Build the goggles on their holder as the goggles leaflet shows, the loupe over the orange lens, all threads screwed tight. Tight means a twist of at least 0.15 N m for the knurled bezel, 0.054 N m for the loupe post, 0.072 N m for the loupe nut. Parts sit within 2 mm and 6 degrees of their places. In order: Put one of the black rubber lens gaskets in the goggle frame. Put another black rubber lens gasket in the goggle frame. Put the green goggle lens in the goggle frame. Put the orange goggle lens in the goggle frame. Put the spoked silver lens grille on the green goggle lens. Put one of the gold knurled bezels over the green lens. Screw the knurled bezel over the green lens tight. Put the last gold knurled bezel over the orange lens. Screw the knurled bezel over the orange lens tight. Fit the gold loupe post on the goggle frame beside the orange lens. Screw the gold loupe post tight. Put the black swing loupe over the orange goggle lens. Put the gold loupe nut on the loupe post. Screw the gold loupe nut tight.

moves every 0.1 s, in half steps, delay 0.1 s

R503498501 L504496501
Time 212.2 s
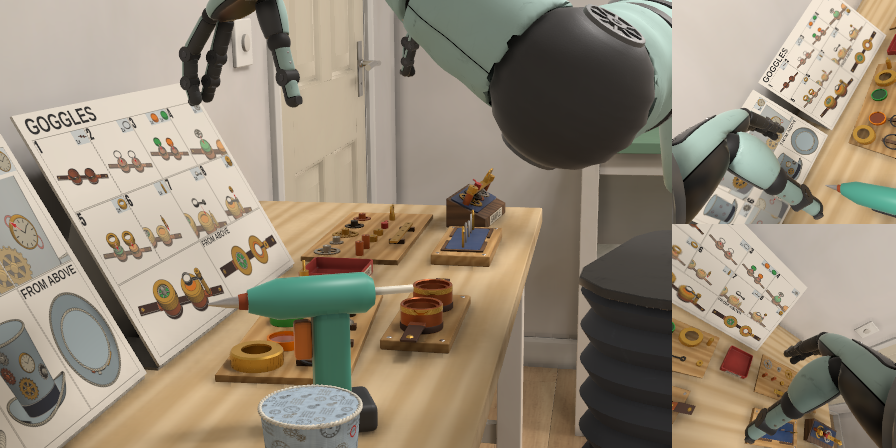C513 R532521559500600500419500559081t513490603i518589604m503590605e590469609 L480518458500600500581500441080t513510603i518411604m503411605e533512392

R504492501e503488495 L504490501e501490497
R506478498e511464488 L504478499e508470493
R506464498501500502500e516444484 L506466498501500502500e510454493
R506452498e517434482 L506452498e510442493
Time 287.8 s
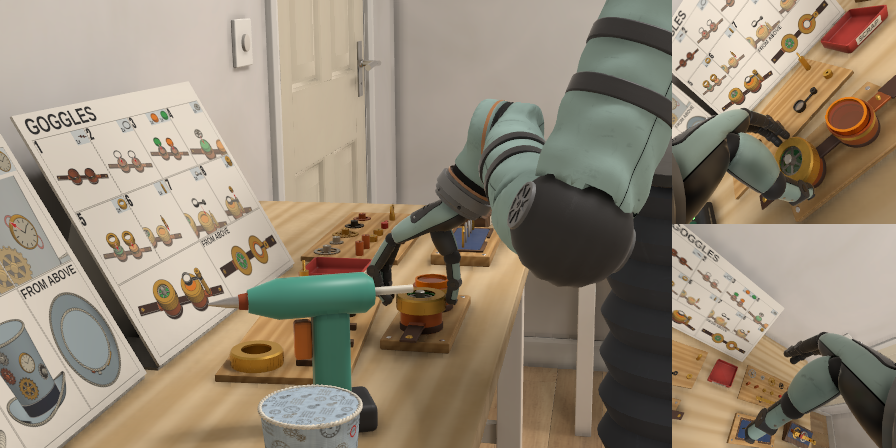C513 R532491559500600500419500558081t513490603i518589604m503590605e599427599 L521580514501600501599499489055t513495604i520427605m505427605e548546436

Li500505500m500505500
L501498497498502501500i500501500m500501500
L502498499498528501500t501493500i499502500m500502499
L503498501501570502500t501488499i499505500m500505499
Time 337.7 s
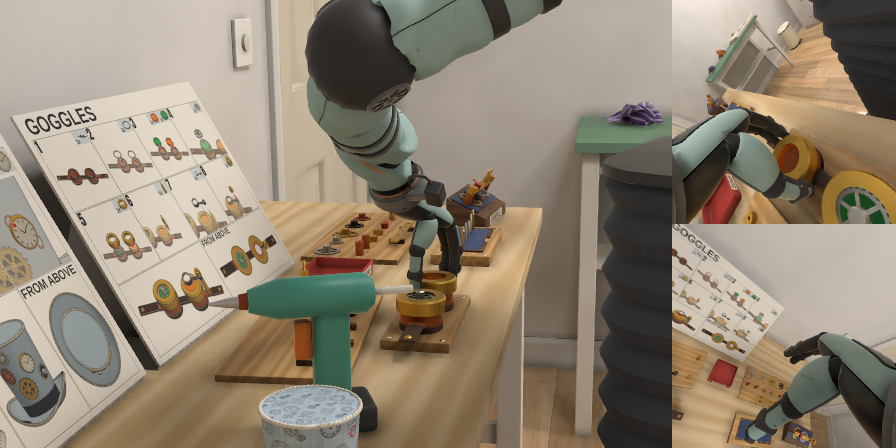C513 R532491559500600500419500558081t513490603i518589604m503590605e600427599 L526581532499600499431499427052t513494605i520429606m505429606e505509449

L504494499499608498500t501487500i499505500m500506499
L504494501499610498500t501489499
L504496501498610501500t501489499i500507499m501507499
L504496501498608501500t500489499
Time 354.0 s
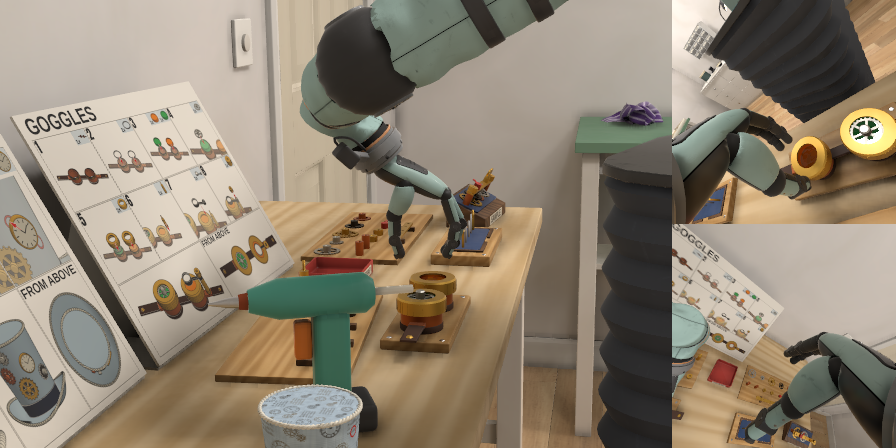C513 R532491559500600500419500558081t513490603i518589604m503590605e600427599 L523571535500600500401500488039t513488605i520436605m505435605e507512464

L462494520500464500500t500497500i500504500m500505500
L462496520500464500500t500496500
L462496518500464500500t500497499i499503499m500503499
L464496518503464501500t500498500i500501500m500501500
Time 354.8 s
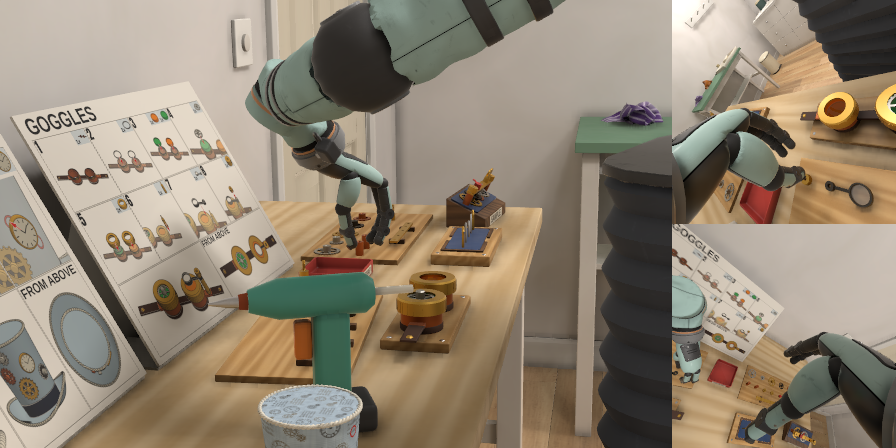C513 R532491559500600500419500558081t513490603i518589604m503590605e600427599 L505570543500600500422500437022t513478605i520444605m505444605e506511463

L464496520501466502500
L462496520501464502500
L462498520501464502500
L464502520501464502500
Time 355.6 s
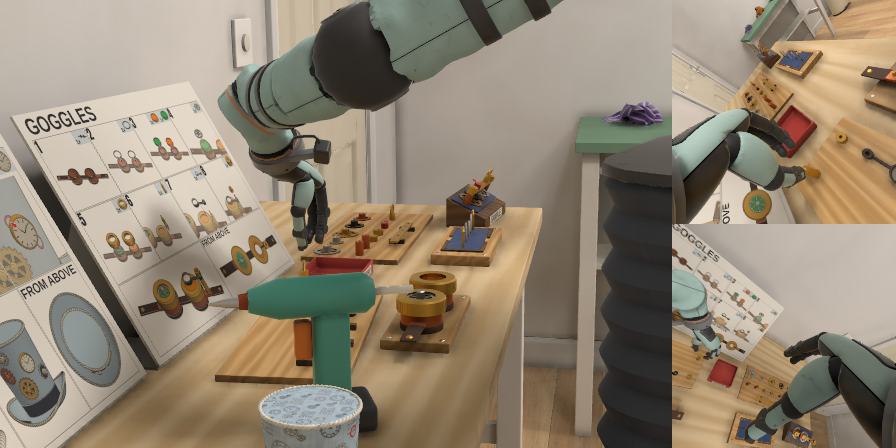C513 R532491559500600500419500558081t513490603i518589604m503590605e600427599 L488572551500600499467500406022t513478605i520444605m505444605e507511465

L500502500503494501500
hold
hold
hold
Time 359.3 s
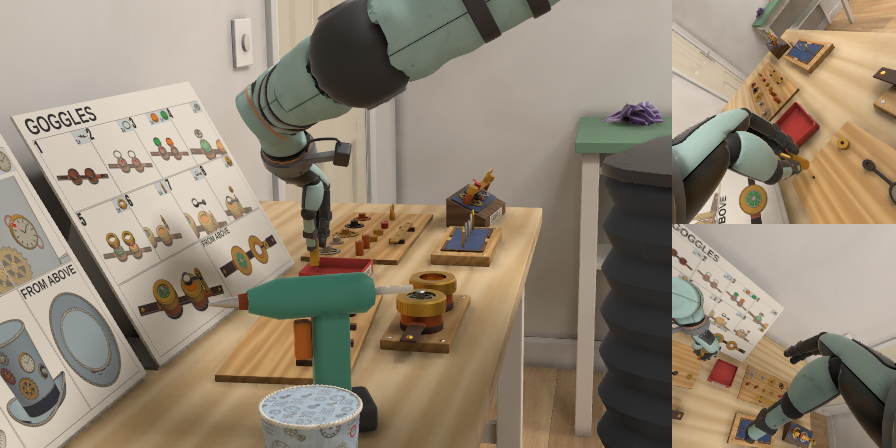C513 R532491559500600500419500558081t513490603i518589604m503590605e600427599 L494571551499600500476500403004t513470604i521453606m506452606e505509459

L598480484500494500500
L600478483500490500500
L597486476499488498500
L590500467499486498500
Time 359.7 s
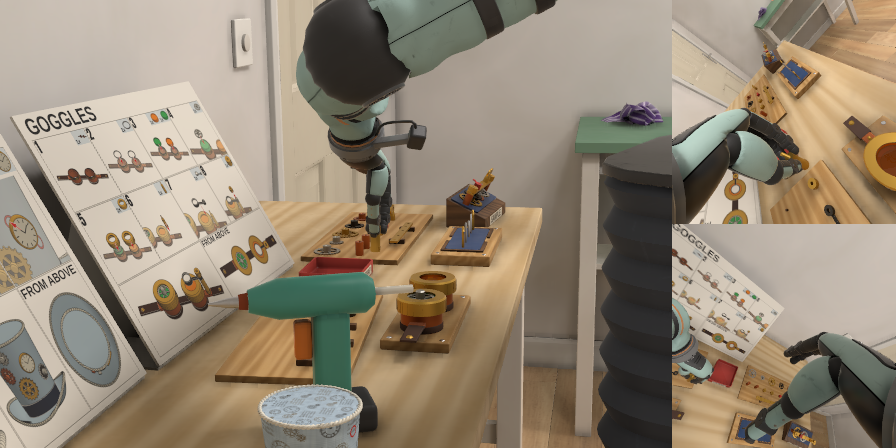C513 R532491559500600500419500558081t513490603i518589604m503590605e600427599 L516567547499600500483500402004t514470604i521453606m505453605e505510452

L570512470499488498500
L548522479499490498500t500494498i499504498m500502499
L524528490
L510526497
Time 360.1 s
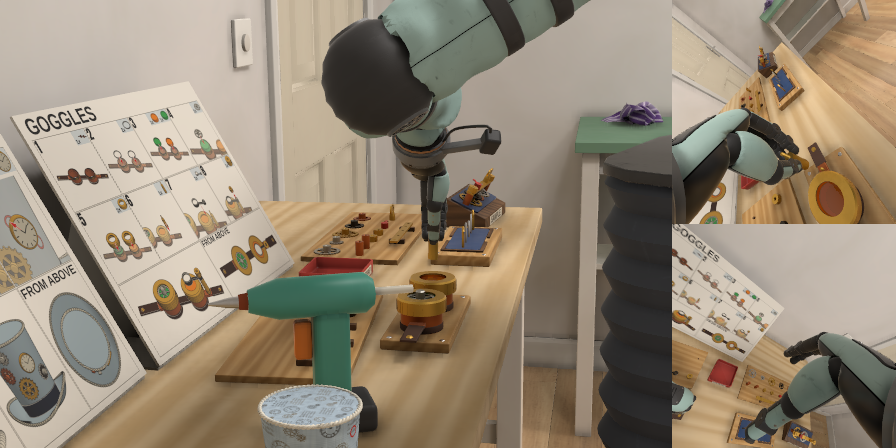C513 R532491559500600500419500558081t513490603i518589604m503590605e600427599 L528570542500600499491499400004t514470604i521453605m505453605e509515448

L504518499
L502512499
L502506499
hold
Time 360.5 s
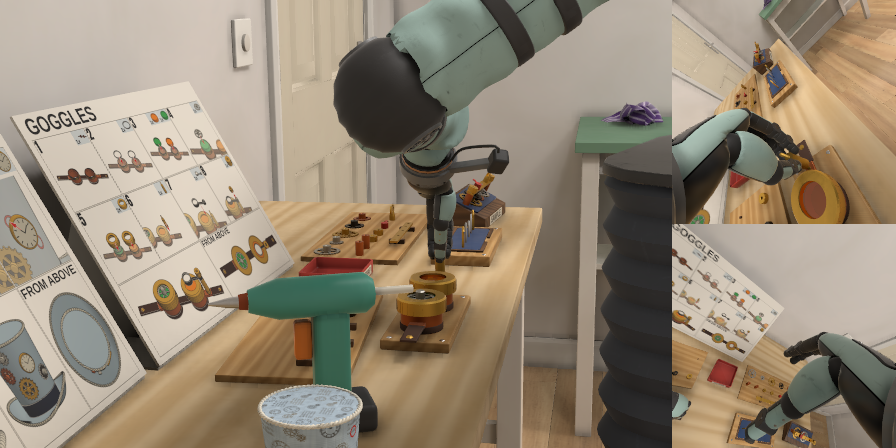C513 R532491559500600500419500558081t513490603i518589604m503590605e600427599 L529575541500600499491499400004t513470604i521453605m505453605e511518448

hold
L500496500503500501500
L499496498
L499496498
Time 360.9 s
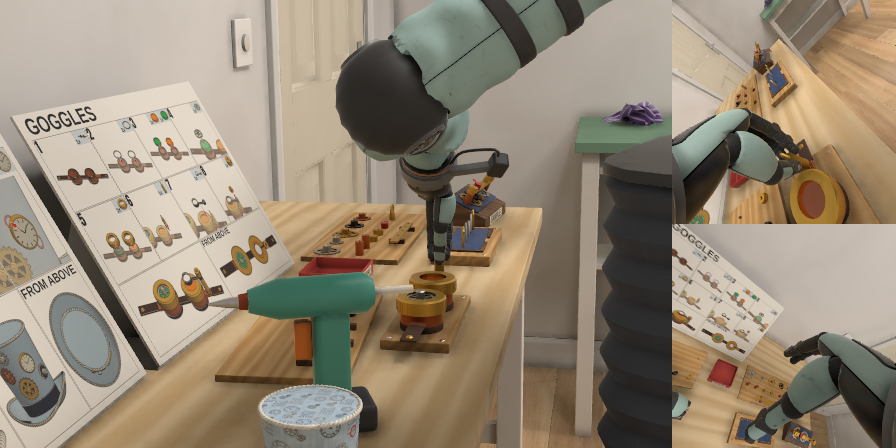C513 R532491559500600500419500558081t513490603i518589604m503590605e600427599 L529575541500600500491500400004t513470604i521453605m505453605e511518448

hold
hold
hold
L504502499
L504508499
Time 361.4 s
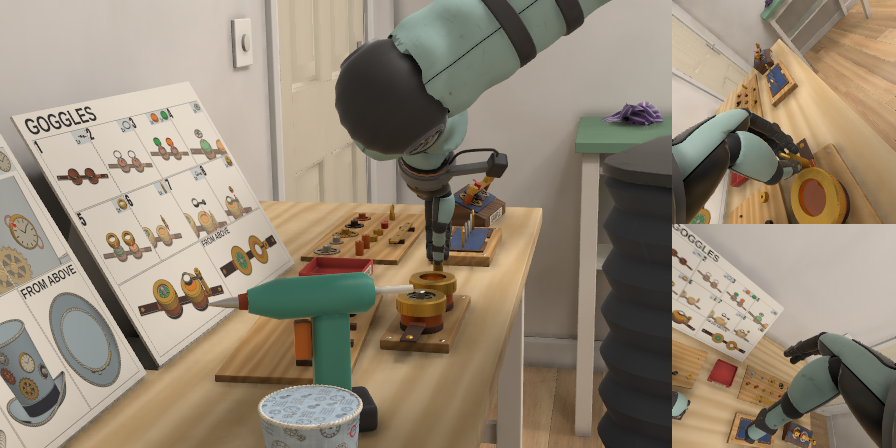C513 R532491559500600500419500558081t513490603i518589604m503590605e600427599 L529576541500600500491500400004t513470604i521453605m505453605e511518447

L502508499
L502506499500508500500
L504504499498546501500e474466523
L502500499498588501500
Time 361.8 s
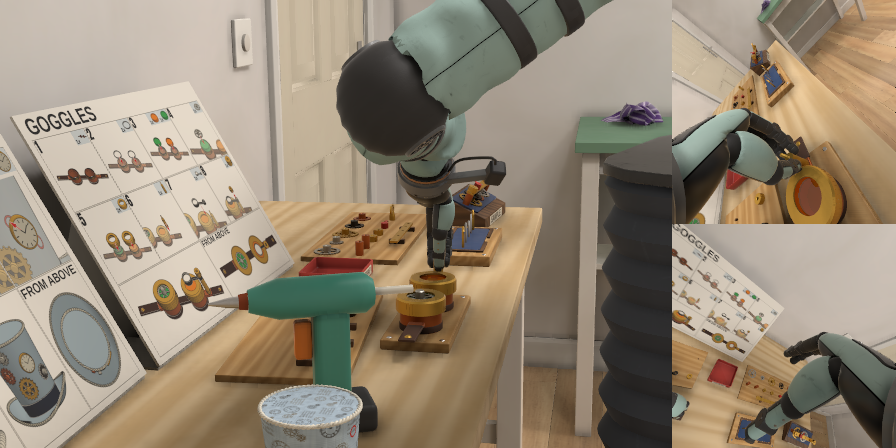C513 R532491559500600500419500558081t513490603i518589604m503590605e600427599 L529577541499600500476500403003t514469604i521453605m505452605e509516449

L498500501500604500500t499495499e471454561
L499500503500606500500
L503500503499608498500t496497499m501504498
L503500503499610498500
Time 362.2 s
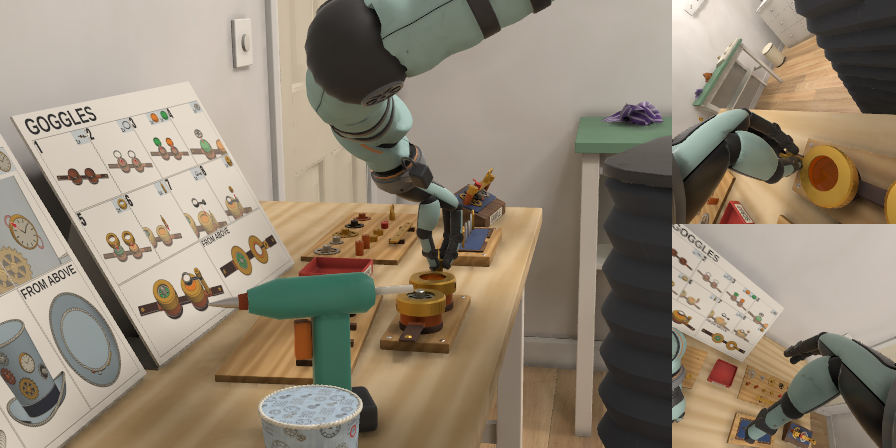C513 R532491559500600500419500558081t513490603i518589604m503590605e600427599 L528577541499600500419499441002t516468604i521454605m505452605e505509459

L503500501500610500500
L503500501500610500500
L503498501500610500500
L504498501499610503500
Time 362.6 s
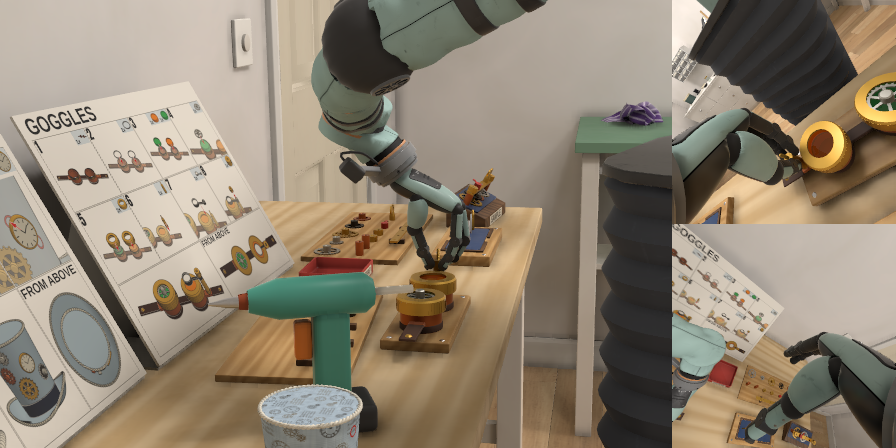C513 R532491559500600500419500558081t513490603i518589604m503590605e600427599 L529577541501600501405500531004t514470604i520454605m506452605e510508484

L504498501499610503500
L502500499499610503500t496494499i499503500m500501500
L502500499499610503500
L502500499499602503500t498495499i499503500
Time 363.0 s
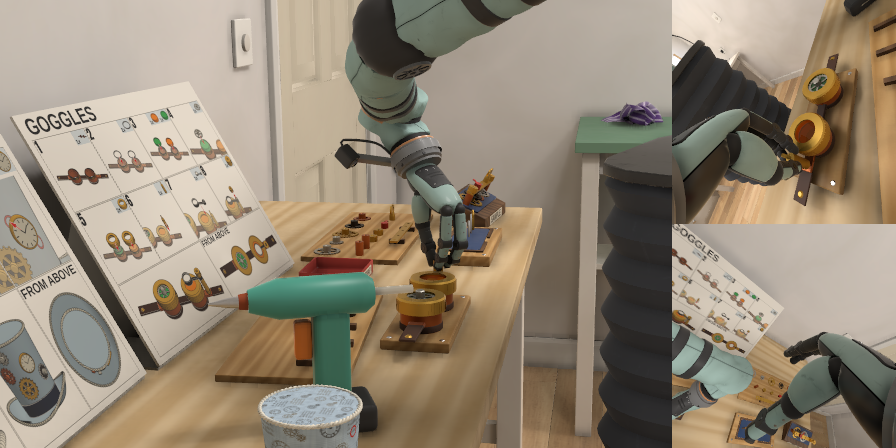C513 R532491559500600500419500558081t513490603i518589604m503590605e600427599 L529577542501600501449500586005t512471605i520453605m506453605e515507495

L502496499501564502500t501498499i500501499
L502492499501518502500t502501499i501500499m500500499
L502490499500462500500t501502500i500499499m500499499
L502494499500414500500t501503500i500499499m500498499
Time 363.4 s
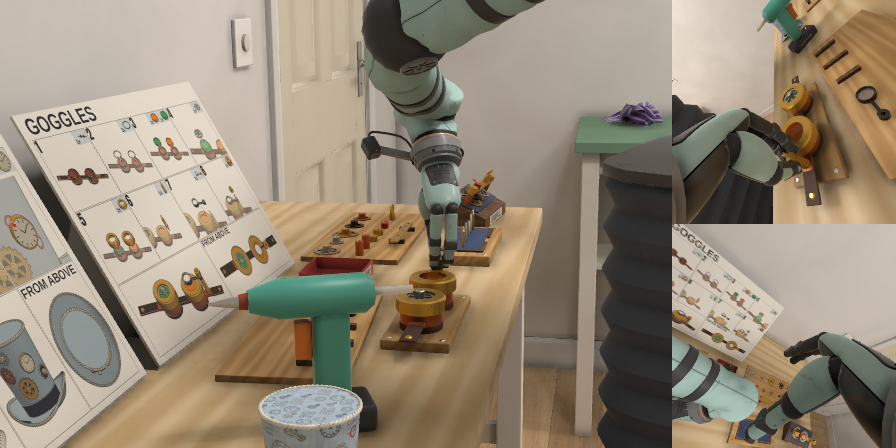C513 R532491559500600500419500558081t513490603i518589604m503590605e600427599 L529576542500600500472500596007t513472604i521451605m506452604e517506499

L501496497500394500500t500503500i500498500m500497500
L499496498500392500500i500497500m500497500e469502447
L499498498502392499500i500497500m500497500
L501498496502390499500m500497501
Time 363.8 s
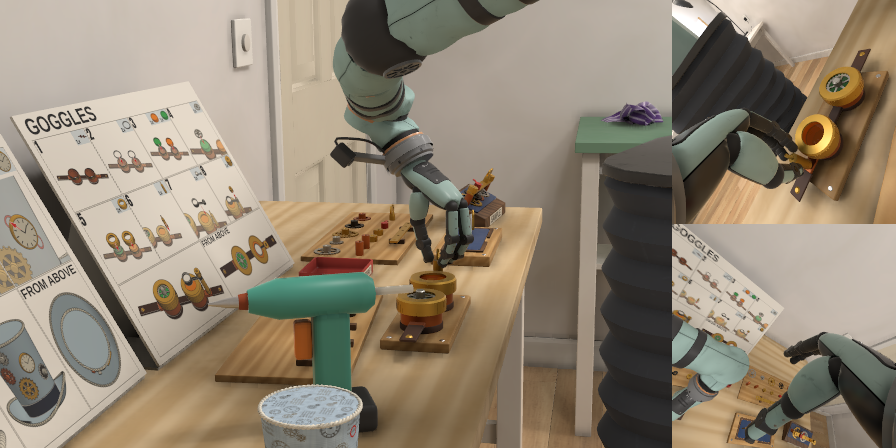C513 R532491559500600500419500558081t513490603i518589604m503590605e600427599 L529576542499600500416499555012t513474604i521449605m506449604e513506492

L499496496501390497500i499498500
L499498496501392497500e475508407
L501498496502392499500
L501498497502390499500
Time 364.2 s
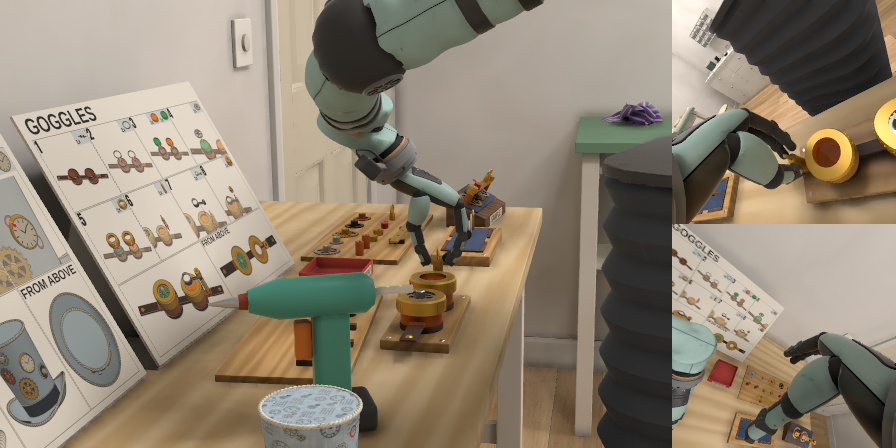C513 R532491559500600500419500558081t513490603i518589604m503590605e600427599 L528576541499600499407499464015t513475604i520447605m506447605e505508468

L501498497502390499500
L503498497502392499500
L508496498502394499500e509520443
L508496500504402499500e532556448
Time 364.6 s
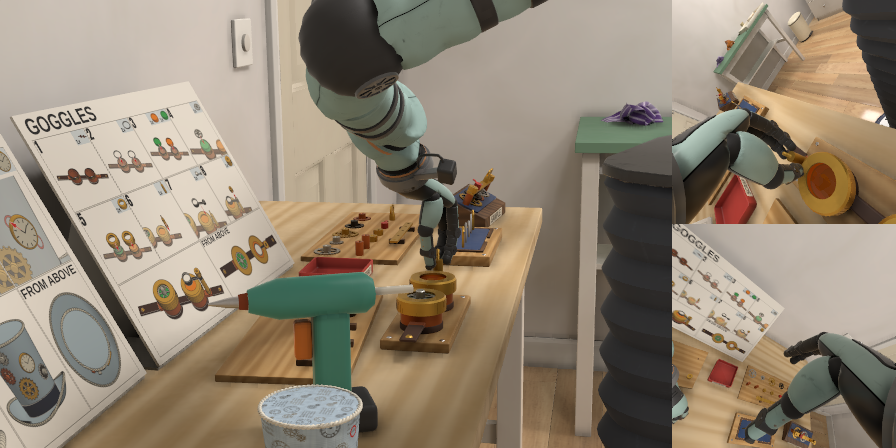C513 R532491559500600500419500558081t513490603i518589604m503590605e600427599 L528577541500600498454498411015t513475604i520447605m506447605e504507456

L503494501504436501500
L503494501503474501500
hold
hold
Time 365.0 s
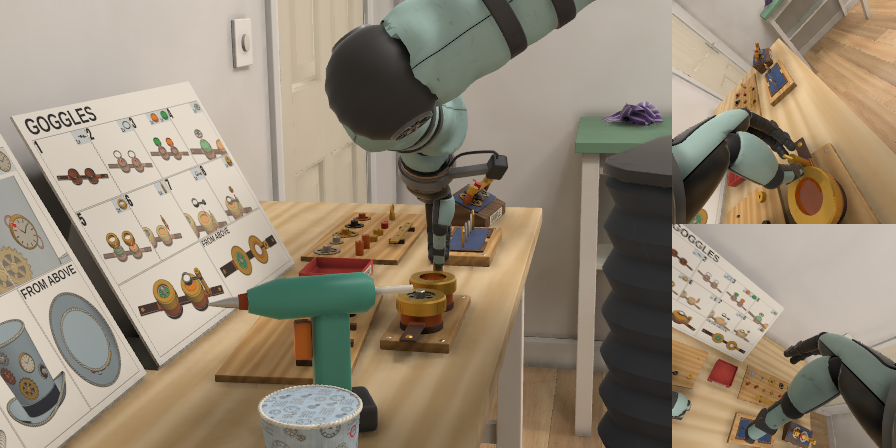C513 R532491559500600500419500558081t513490603i518589604m503590605e600427599 L529576541501600500492500400015t513475604i520447605m506447605e509515449

hold
Le520528490
Le545560482
Le559574481
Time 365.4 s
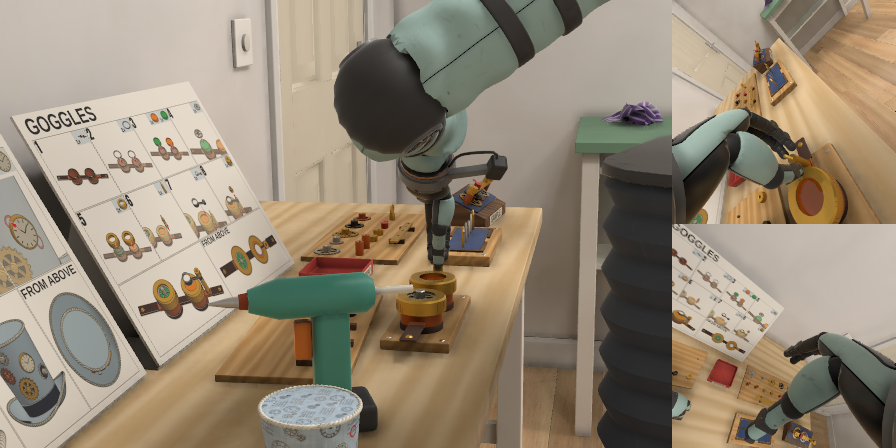C513 R532491559500600500419500558081t513490603i518589604m503590605e600427599 L529576541501600500491500400015t513475604i520446605m506447605e514522447

L502498499501500502500e570576489
Le578574496
Le585568505
Le590564514
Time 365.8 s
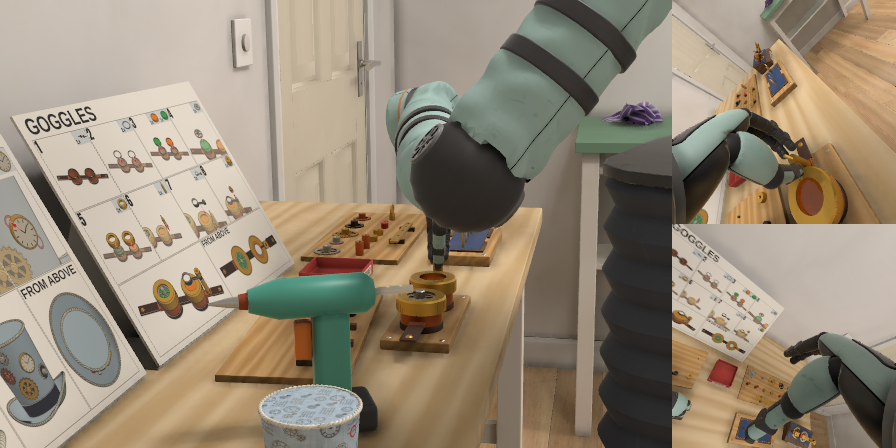C513 R532491559500600500419500558081t513490603i518589604m503590605e600427599 L529576541501600500491500400015t513475604i520446605m506447605e526534445

L502498499e565542513
hold
L502498499
hold
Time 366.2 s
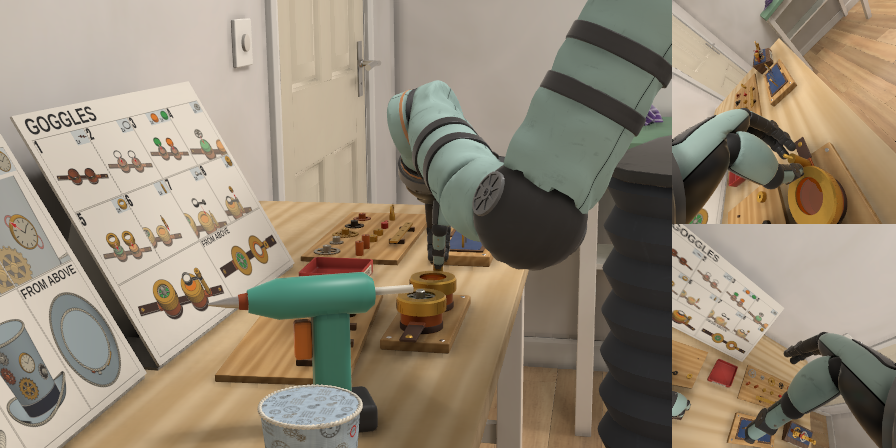C513 R532491559500600500419500558081t513490603i518589604m503590605e600427599 L529576541500600500491500400015t513475604i520446605m506447605e538543447

hold
L503496501500502500500t500496500i500503500m500504500
Lt500495500i500504500m500505500
L503498501500502500500i500504500m500505500
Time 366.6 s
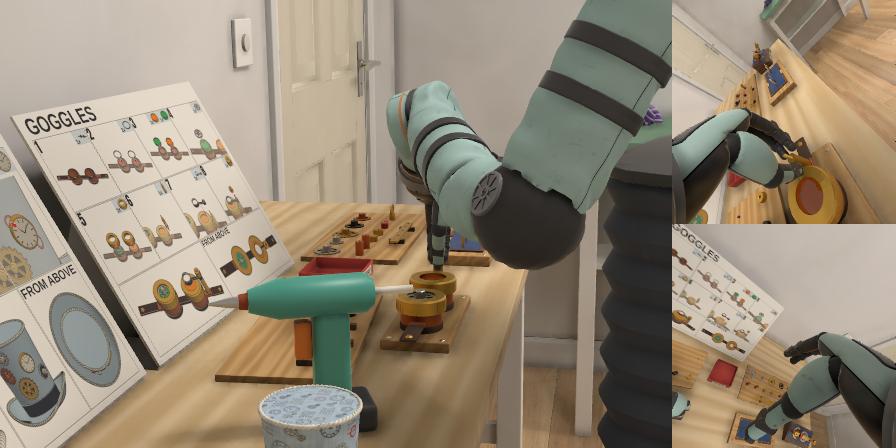C513 R532491559500600500419500558081t513490603i518589604m503590605e600427599 L529576541500600500490500400010t513472604i520449605m506450605e538543448

L502498499500510500500t500496500i500504500m500505500
L502498499500548500500t500501500i500504500m499500500
L502498499500588500500i500505500e434460531
L500498500500604500500t500498499i500501500m500502499
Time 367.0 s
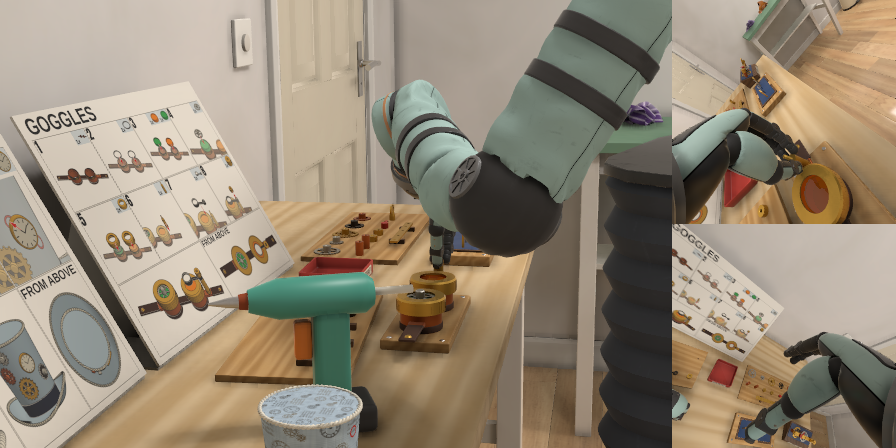C513 R532491559500600500419500558081t513490603i518589604m503590605e600427599 L529576541500600500465500406007t513472605i520452605m505452606e533540448

L501498502500608500500t500493499i499501499m500504499e446456567
L501496502500608500500t500490497i499503498m500506498
L503496501500608500500t500488496i499505498m500506498
L503496501498608501500
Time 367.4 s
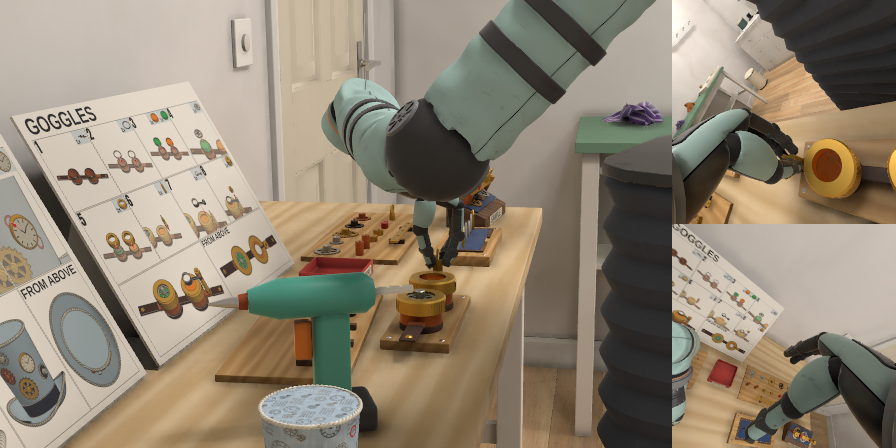C513 R532491559500600500419500558081t513490603i518589604m503590605e600427599 L529577541499600501408500461004t514470604i520453605m505453605e521531462

L503496501498608501500
L503496501498608501500m499506497e505464595
L503496501498608501500
L503496501499608503500
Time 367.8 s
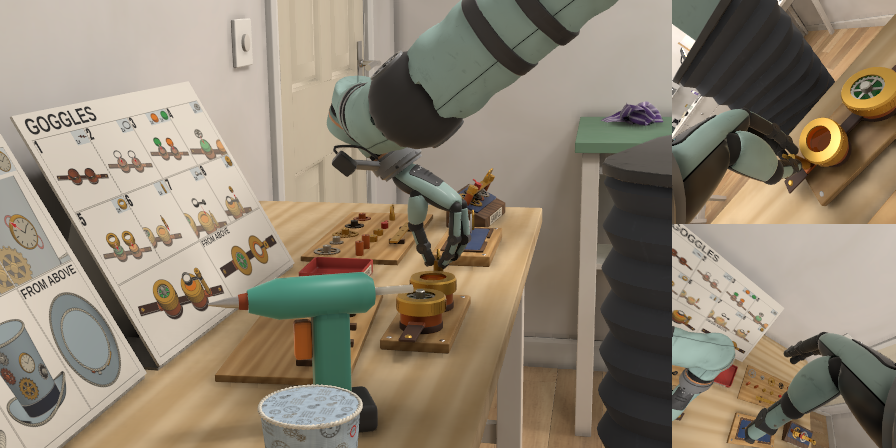C513 R532491559500600500419500558081t513490603i518589604m503590605e600427599 L529577542500600501409500541004t514470604i520453605m505453606e519522481

L504496501499608503500e510464564
L504496501499608503500e504458553
L503496501501602502500t499493498i499504499m500504499e501458542
L502494499500564500500t499498499i500501499m500501499
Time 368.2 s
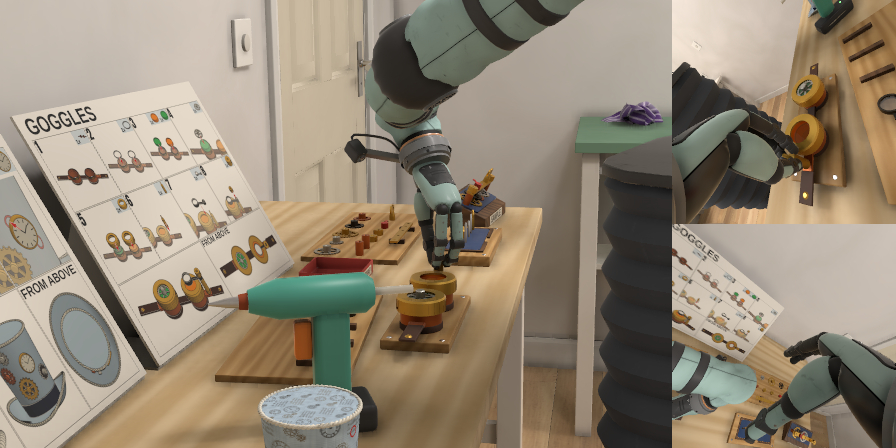C513 R532491559500600500419500558081t513490603i518589604m503590605e600427599 L529577542500600501468499595003t515469604i520452605m505453605e520515495

L502494499498516501500t500501500i500500499m500499500
L502496499500460500500t500502500i500499500m500499500
L502496499500414500500t500502500i500498500m500498500
L499496498500396500500t500502500i500498500m500498500
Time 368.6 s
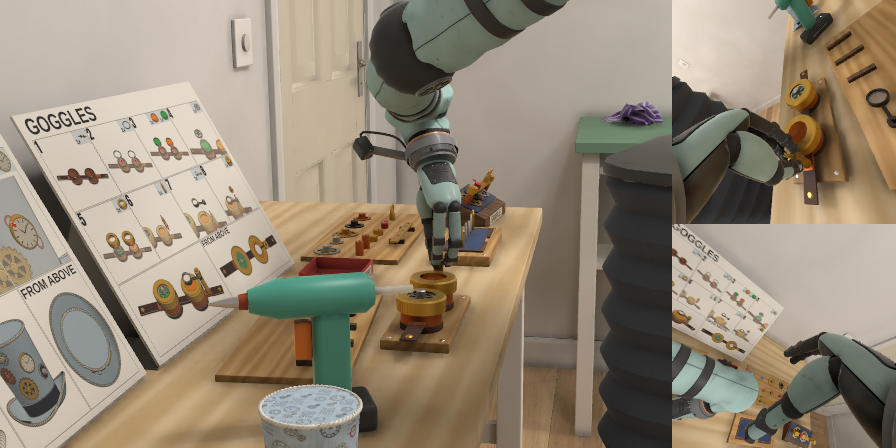C513 R532491559500600500419500558081t513490603i518589604m503590605e600427599 L529576542500600501463500593007t515471604i521450605m505452606e519511497

L501498497500392500500t500502500m500498500
L501498497502390499500t500501500i499499500
L501498496502390499500t499500500m500498500
L501498496501392497500t499500500m500498500
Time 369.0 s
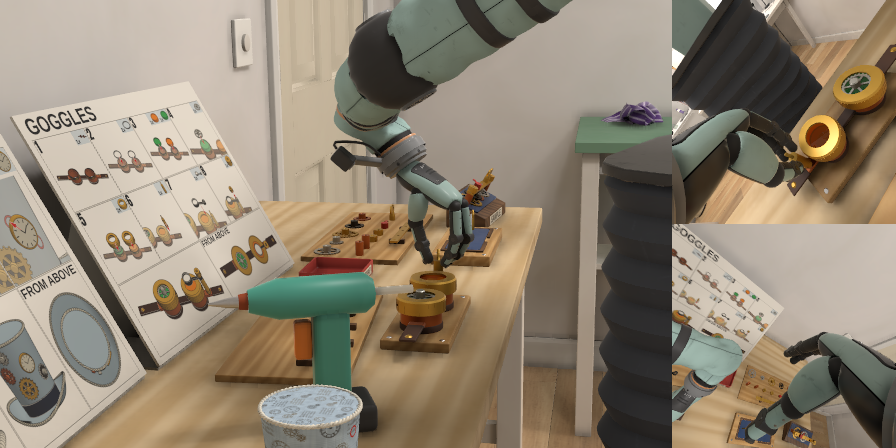C513 R532491559500600500419500558081t513490603i518589604m503590605e600427599 L529576542499600500403499525011t514473604i520449605m505449605e513515481

L501498497501392497500t499501500i500499500
L501498497502390499500t499501500
L501498496502390499500
L501496497502392499500
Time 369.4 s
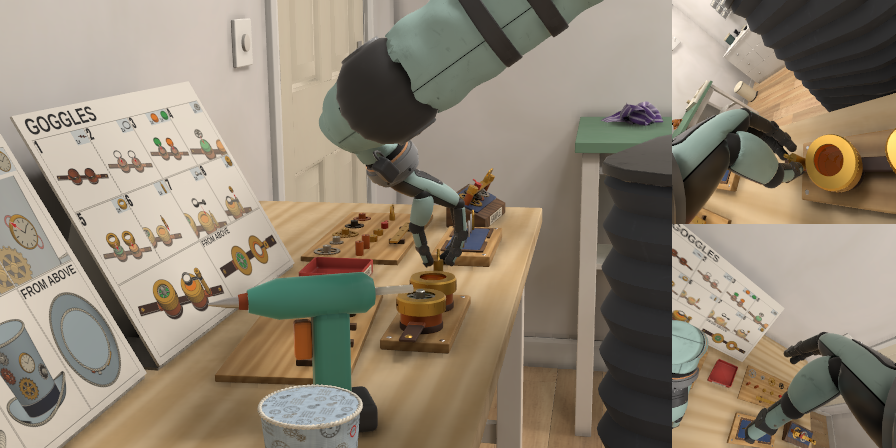C513 R532491559500600500419500558081t513490603i518589604m503590605e600427599 L529576542499600500411499454013t513473604i520448605m505448606e511519465

L503496497502392499500
L506498498502392499500e530536434
L506498500503400501500t500498500i500503500m501503500
L504496501503438501500t500496500i500505500m501505500
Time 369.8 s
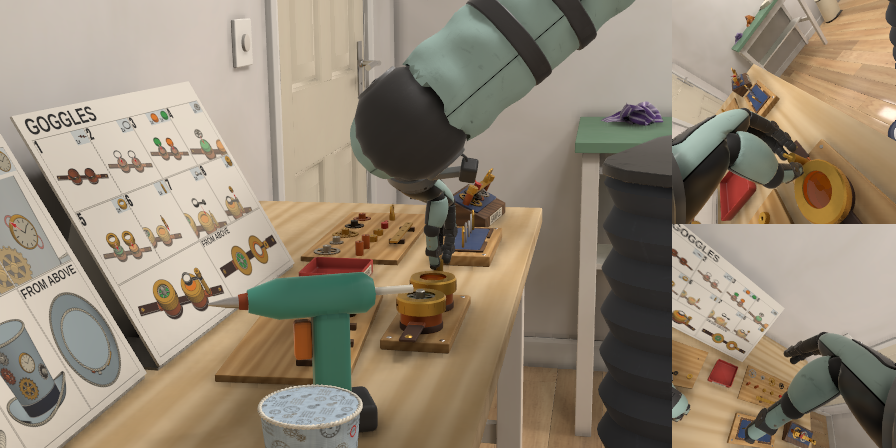C513 R532491559500600500419500558081t513490603i518589604m503590605e600427599 L529577541501600499472499404013t513474604i520448605m505448606e515524449

Li500505500m500506500
L502498499t499496500i500505500m500506499
L502498499501510502500t500501500i500506500m500501499
L502498499501548502500t500497499i499502499m500502499e471470515
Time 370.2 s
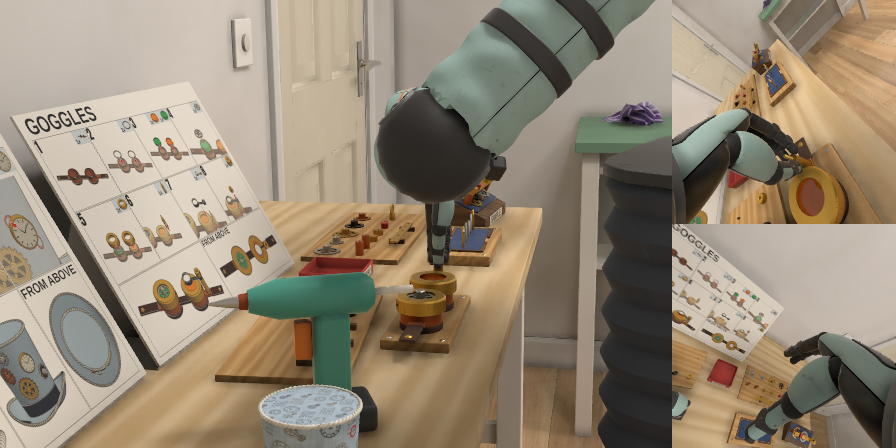C513 R532491559500600500419500558081t513490603i518589604m503590605e600427599 L529576541500600500489500401006t513471605i520452606m506453606e519528446

L502500499500588500500t500493497i499503498m499504498
L500500500500604500500t501488496i498504497m499506497e462456558
L500498500500608500500m500505498
L503496501499610498500t500490497
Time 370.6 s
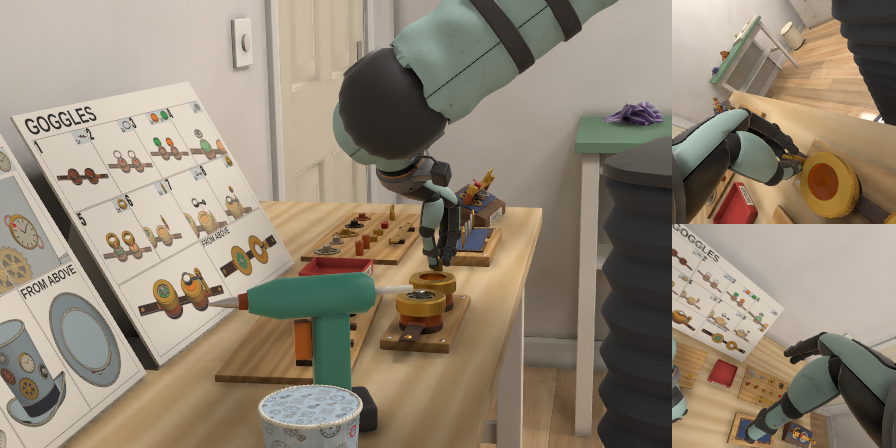C513 R532491559500600500419500558081t513490603i518589604m503590605e600427599 L529577541499600500431500427004t514470604i520453605m505454605e512520453

L503496501497610499500
L503496501498608501500t498491497
L503496501500608500500
L503496501500608500500
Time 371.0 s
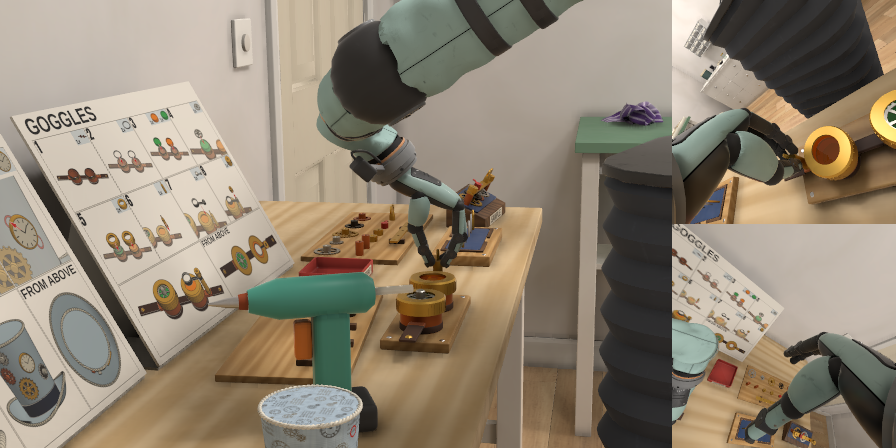C513 R532491559500600500419500558081t513490603i518589604m503590605e600427599 L529577542500600501400500501004t515470604i520453605m506454605e510515472

L504496501499610503500
L504496501499610503500
L503496501499608503500
L502496499499608503500
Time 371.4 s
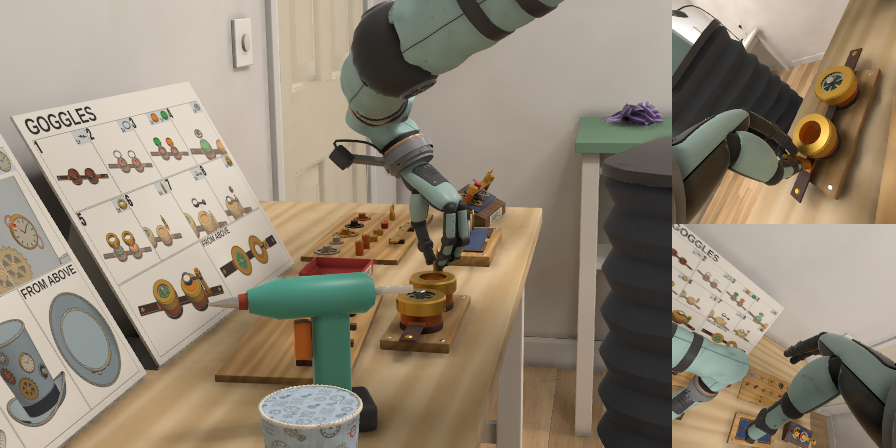C513 R532491559500600500419500558081t513490603i518589604m503590605e600427599 L529577542501600501441500581004t515470604i520452605m506454605e517510494

L504496499499602503500t498493498i499504499m499504499
L504496501501566502500t499498500i500501500m500501500
L502496499501526502500t500501500i500499500m500499500
Lt500502500m500499500
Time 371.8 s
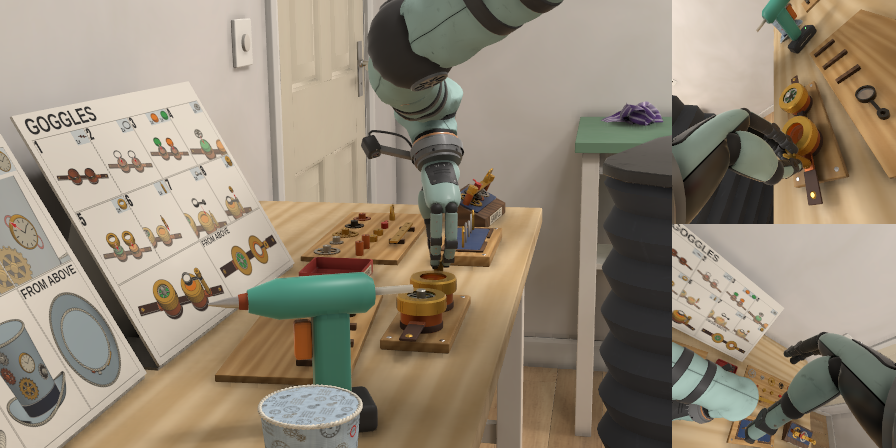C513 R532491559500600500419500558081t513490603i518589604m503590605e600427599 L529576542500600501486499599005t515470604i520451606m505453606e519510498

Lt500502500i500499500m500498500
Lt500502500i500498500m500497500
hold
L502496499500492500500t500500499
L502496499500454500500m500498500
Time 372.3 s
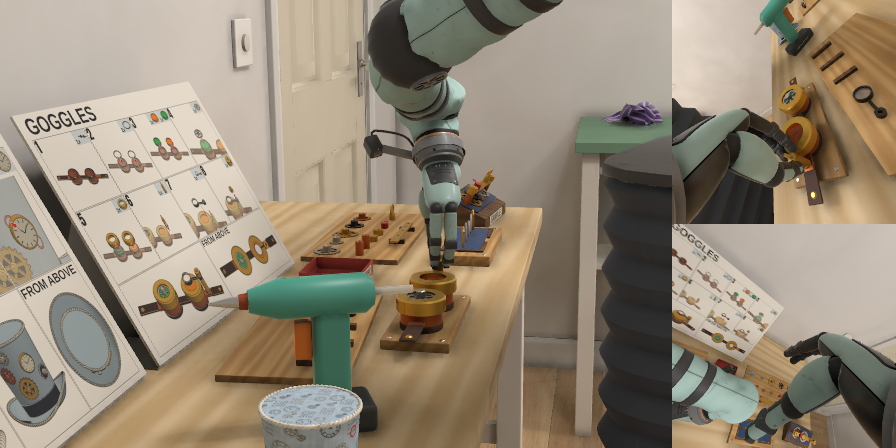C513 R532491559500600500419500558081t513490603i518589604m503590605e600427599 L529576542500600500485500599011t515473604i520449606m505450606e519510498

L501498497500412500500t499500500m500498500
L499498498500394500500
L499498498501392497500
L499498496502392499500i500499500
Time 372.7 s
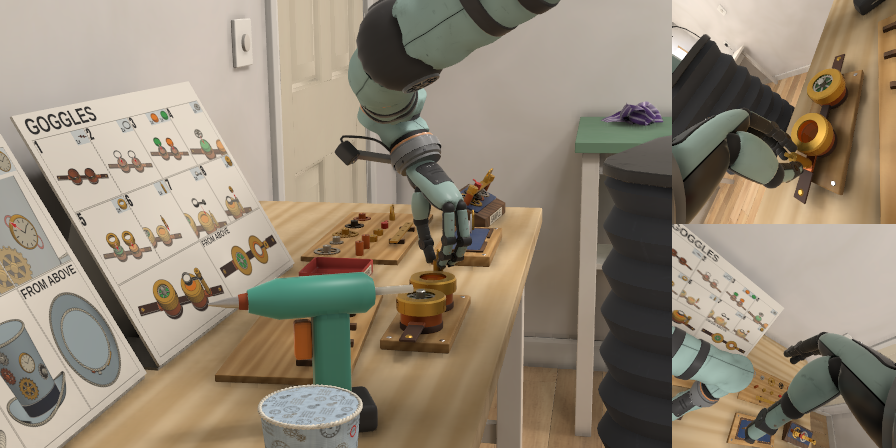C513 R532491559500600500419500558081t513490603i518589604m503590605e600427599 L529576542499600500429500570012t514473604i520449606m505448606e516510494

L501496496502392499500
L501496496501390497500t499501501
L501498497501390497500
L501498497502392499500
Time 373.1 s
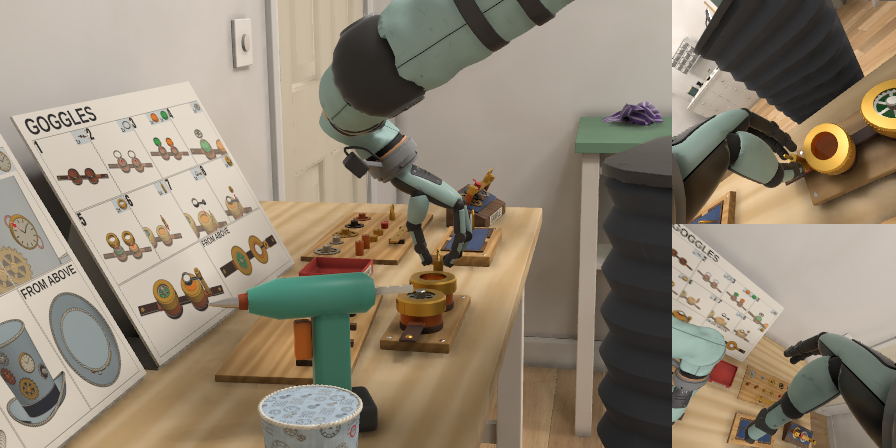C513 R532491559500600500419500558081t513490603i518589604m503590605e600427599 L529576542499600500401499484013t513474605i520448606m505448606e510515471

L501498497502392499500e501524403
L501498497502390499500
L503496497502390499500e515522422
L506496498503392501500
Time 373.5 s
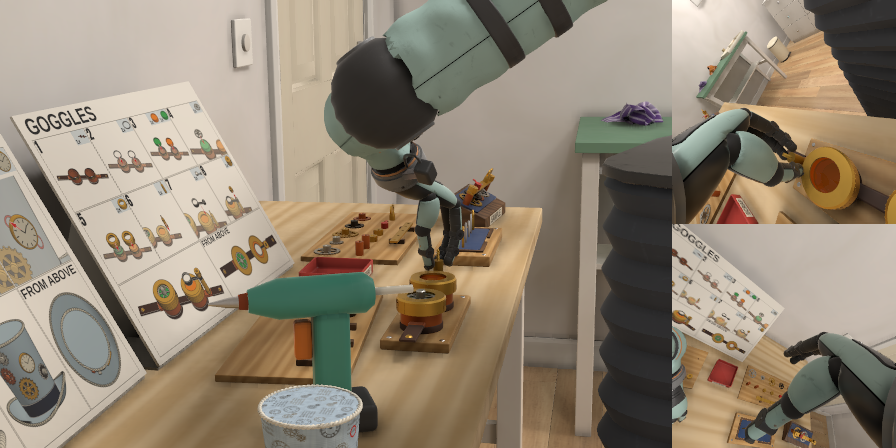C513 R532491559500600500419500558081t513490603i518589604m503590605e600427599 L528577541500600499437499422013t513474605i520448606m505448606e510518456

L506496500504400501500t500495500i500504500m500504500e544548453
L504494501504438501500t500493500i500506500m500506500
L503496501503480501500t500493499i500506499m500506499
Lt500496499i500507499m500502499
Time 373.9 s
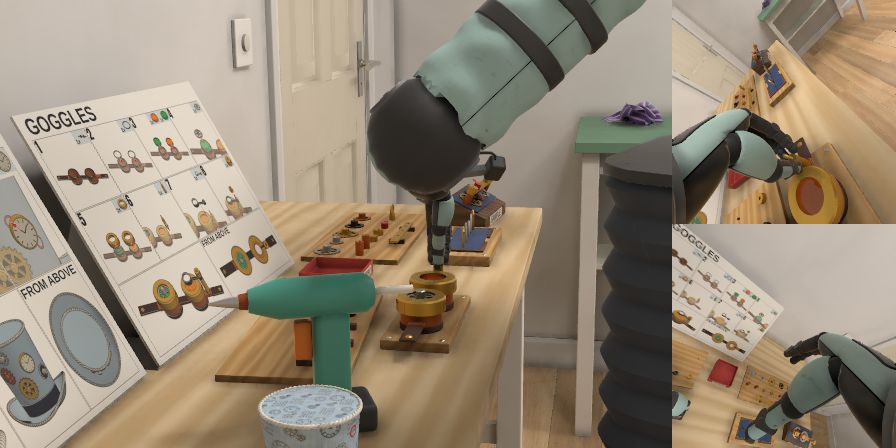C513 R532491559500600500419500558081t513490603i518589604m503590605e600427599 L529576541500600500490500400006t513470605i520452606m506452606e517526446

L502498499500510500500t500494498i499502499m500503498
L502498499500550500500t501489497i499503499m500504498
L502500499501588502500t501487496i499503499m499506498e454448540
L500498500500604500500i499505498
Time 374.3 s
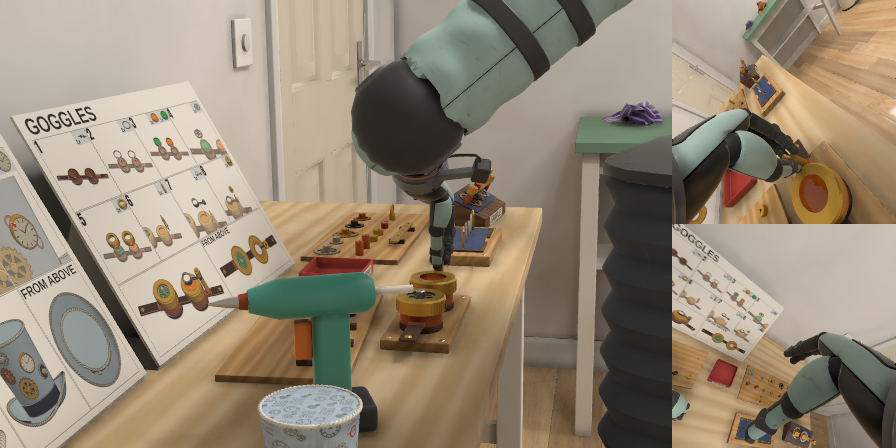C513 R532491559500600500419500558081t513490603i518589604m503590605e599427599 L529577541500600500465500406004t513469605i520453606m506452605e514522448

L501498502500608500500t500487496e483476572
L501498504500608500500t500488496m500507497
L503498503498608501500m500506497
L505498503498610501500
